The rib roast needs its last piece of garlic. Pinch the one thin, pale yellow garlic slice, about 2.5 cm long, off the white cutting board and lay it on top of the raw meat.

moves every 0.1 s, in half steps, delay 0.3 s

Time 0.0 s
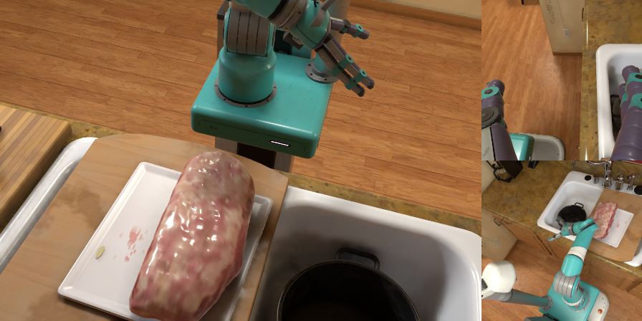C547 R552610408586550489484506401106t500437622i510562623m490562623e513573479

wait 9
R499500499t500501500i500499500m500499500
R489500494501506501500t500509500i500491500m500491500
R478500485504514504500t500512500i500488500m500488500
R465500478508520506500t500511500i500489500m500489500
R454500472510526507500t500508499i500490499m500490499
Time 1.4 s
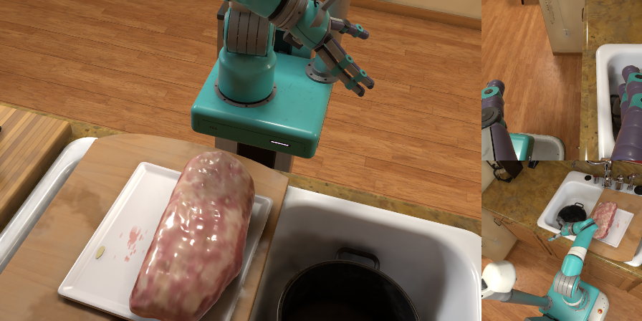C547 R552610408586550489484506401106t500437622i510562623m490562623e513573479

R446500466510532507500t500507499i500490497m500490497
R443500466510534510500t500506500i500489494m500489494
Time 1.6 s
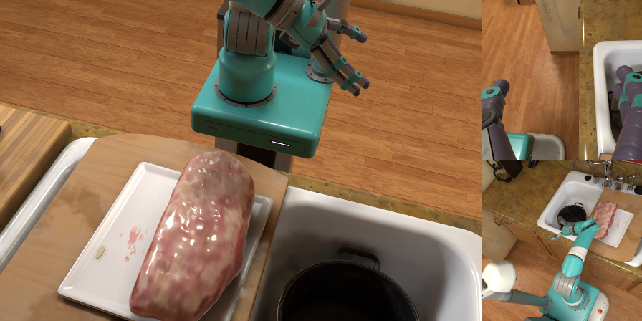C547 R550610407585551486479507402096t500444623i510555624m490555624e513573479

R442502465511534512500t500506498i500487488m500487488
R442502465511534512500t500507495i500488488m500488488
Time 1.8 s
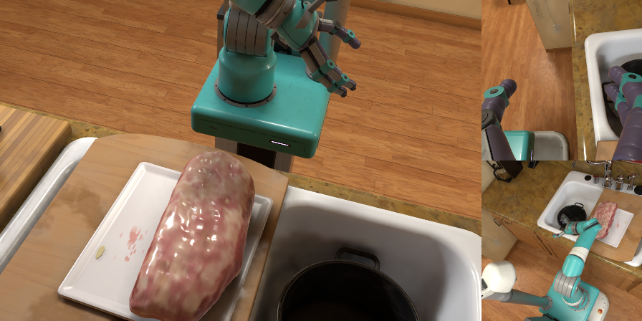C547 R545610404582554480471511405085t500450623i510549624m490549624e512573479

R440502466510534510500t500508492i500489491m500489491
R440502466510534510500t500509490i500490496m500490496
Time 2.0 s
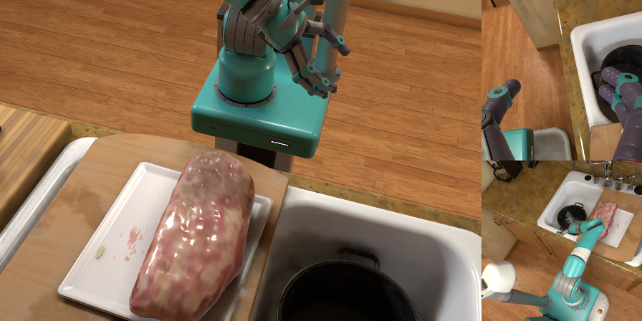C547 R539610400578557473459513410073t500454622i510541621m490541621e512573479

R441502467511534509500t500511490i500490499m500490499
R441504467512534510500t500509493i500488500m500488500
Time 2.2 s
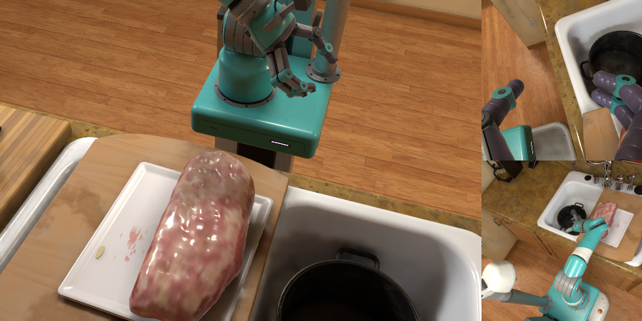C547 R532610396571561466448515416061t500458621i510532613m490532613e512573478

R440504469511534512500t500507497i500495500m500495500
R439504470510534510500t500505499i500495500m500495500
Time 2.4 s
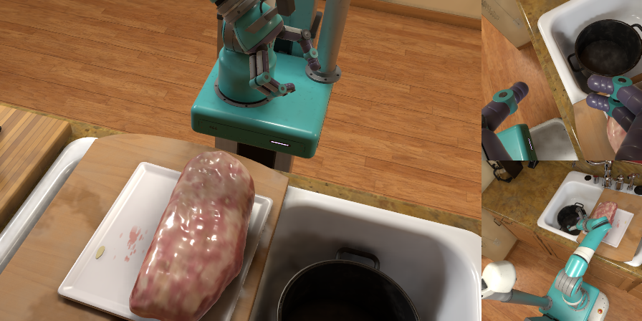C547 R526610393565565460437516424049t500463615i510527609m490527609e511573477

R439504470510536510500t500505500i500496500m500496500
R439506470511534512500t500510500
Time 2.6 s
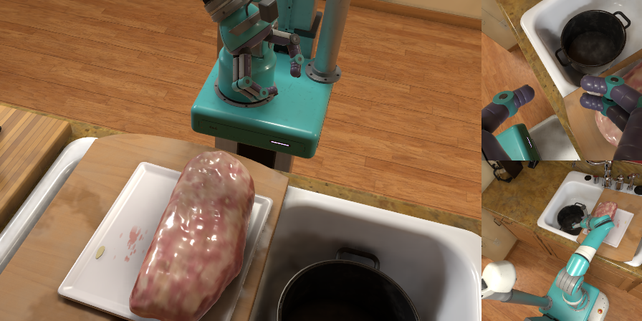C547 R519611389558569456428517433037t500470609i510521609m490521609e510573476

R439506470511534512500t500507500
R439508470510534510500t500506500
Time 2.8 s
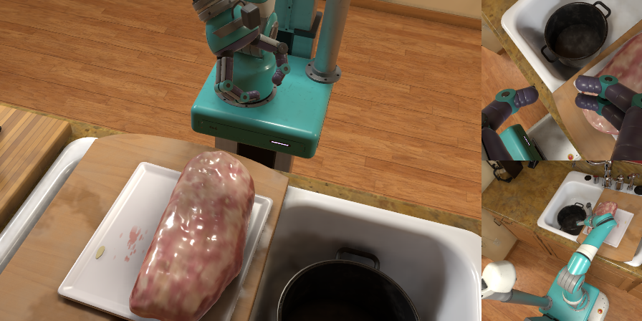C547 R512611386549573452420517443031t500473608i510518609m490518609e509573474

R437508471510534510500t500504500
R437508474512534510500t500499500
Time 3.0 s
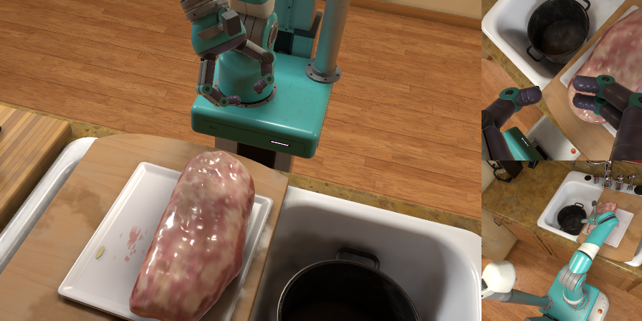C547 R506612383540576450413516454024t500477608i510515609m490515609e508574472

R437508474512536510500t500501499i500498499m500498499
R437510474511534512500t500502500i500500499m500500499
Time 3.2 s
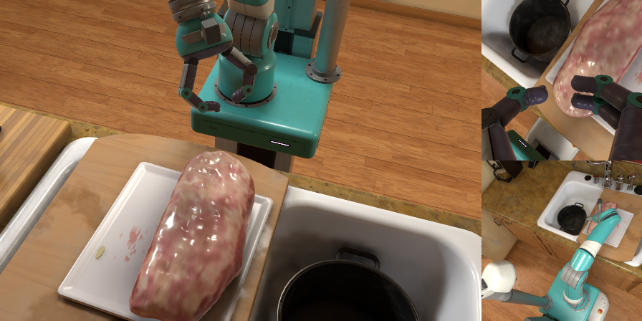C547 R499613380531580448407514466019t500481608i510514609m490514609e507574469

R437512474511534512500t500503500
R436512476510534510500i500501500m500501500
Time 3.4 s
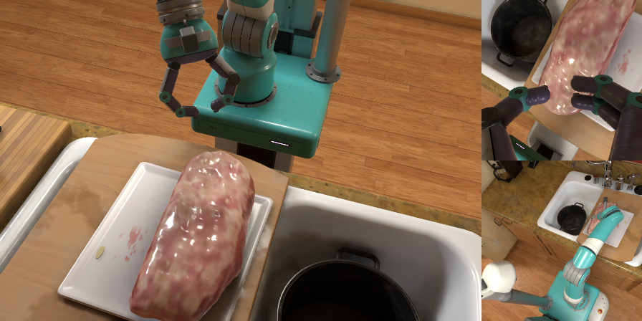C547 R492614377522583449403513478017t500483609i510514609m490514609e505575466

R436512476510534510500
R435512478511534512500
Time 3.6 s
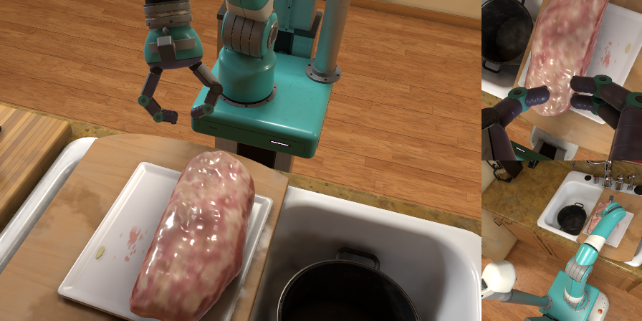C547 R485615375513586450401510491016t500483608i510513609m490513609e504576462

R440512480510532510500
R448512483508526509500
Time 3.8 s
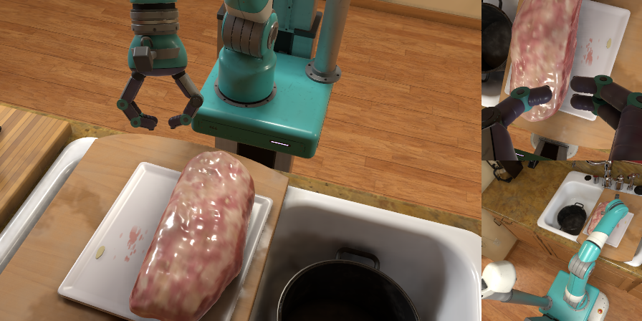C547 R478616372504588453400506504015t500485608i510514609m490514609e502578458

R461508488507520507500
R473506492504514504500
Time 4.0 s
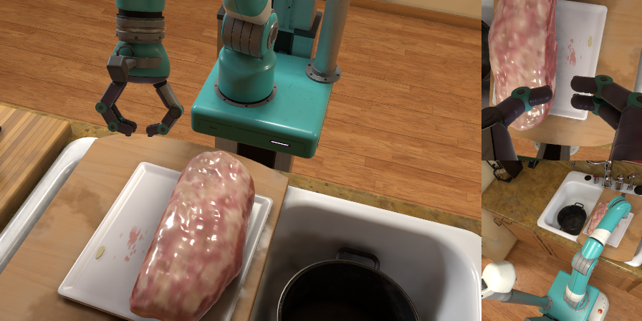C547 R471617370495590456401502516015t500485608i510514609m490514609e500580453

R487502495503508503500
R496500498
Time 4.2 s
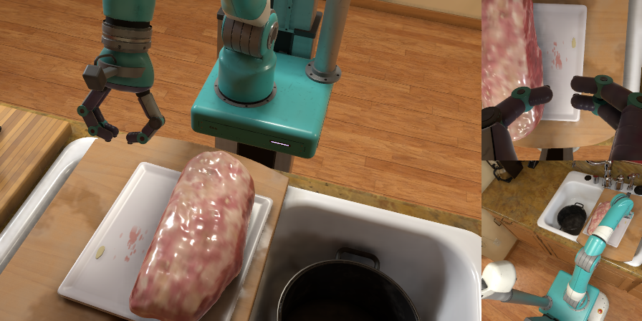C547 R465619368488591460403499526015t500485608i510514609m490514609e498583449

hold
hold
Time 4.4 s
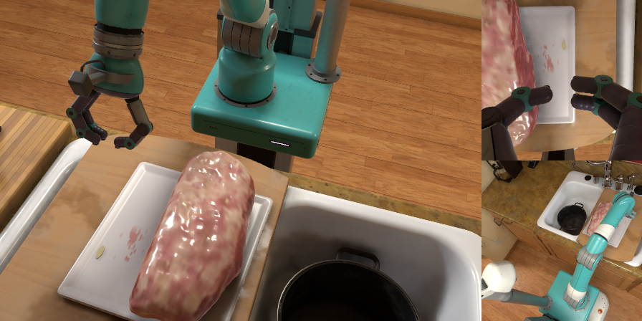C547 R462619367485592463405497531015t500485608i510514609m490514609e496585446

R497516494501498501500
R496534490503498503500
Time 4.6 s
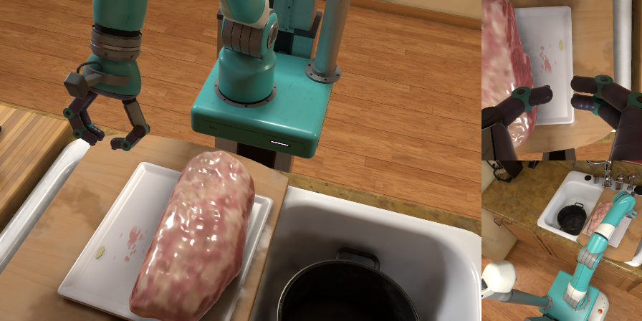C547 R461619367484592463405496532015t500485608i510514609m490514609e496585446

R495554483506496503500
R493568479507496502500
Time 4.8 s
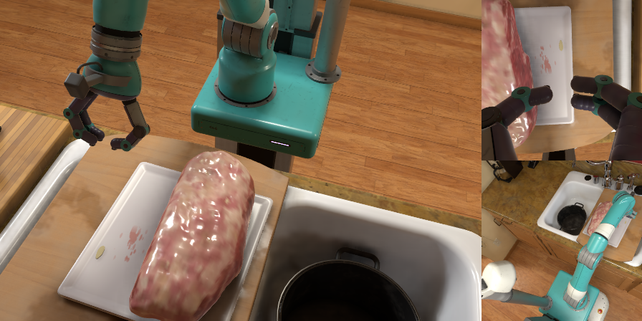C547 R461619367484592463405496532015t500485608i510514609m490514609e496585446

R491580476508494503500
R488584473508494503500
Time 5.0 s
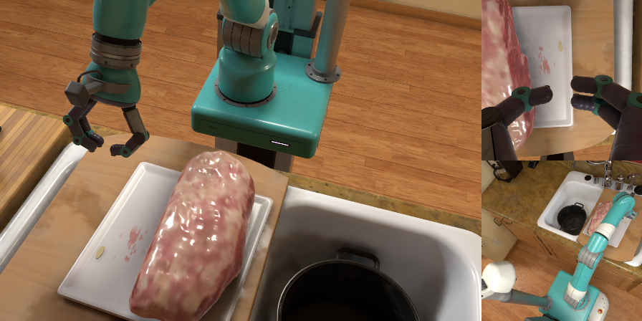C547 R461623366483592464405495532015t500485608i510514609m490514609e496586445

R488586473510494505500
R489584474510496505500
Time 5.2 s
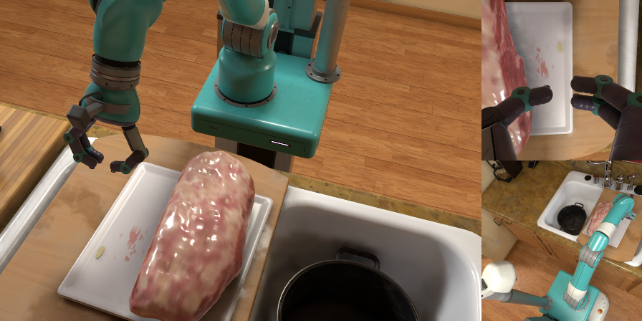C547 R460630364483593467405493530015t500485608i510514609m490514609e495588442

R492574477507496504500
R492560480506496503500
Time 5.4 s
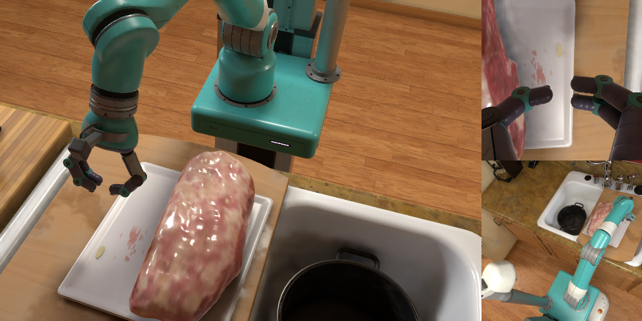C547 R459639361483594469404491527015t500485608i510514609m490514609e494591439

R495542486
R496526490501498501500
